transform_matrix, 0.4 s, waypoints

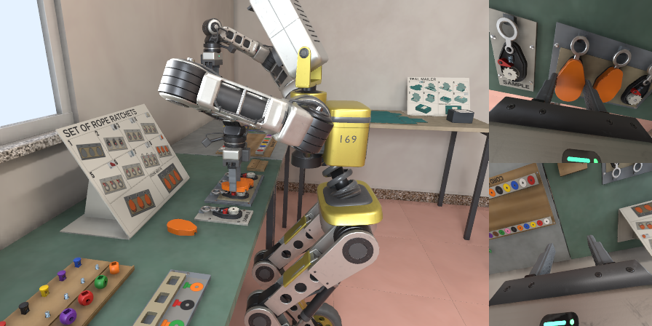R 390 -329 313, 0 0 -100, 9 100 0, 62. L 248 57 51, 0 0 -100, -6 -100 0, 49. Base. Camera 104 984 425, 12 -94 -31, -99 -12 0
right matrix: -0.996 0.088 0.002 0.390 0.088 0.996 0.001 -0.329 -0.001 0.001 -1.000 0.313; gripper: 0.062
left matrix: 0.998 -0.058 0.000 0.248 -0.058 -0.998 0.003 0.057 0.000 -0.003 -1.000 0.051; gripper: 0.049
base: 0.000 0.000 0.000

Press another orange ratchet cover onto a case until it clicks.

right matrix: -0.996 0.088 0.000 0.390 0.088 0.996 0.001 -0.329 0.000 0.001 -1.000 0.313
left gripper: 0.039
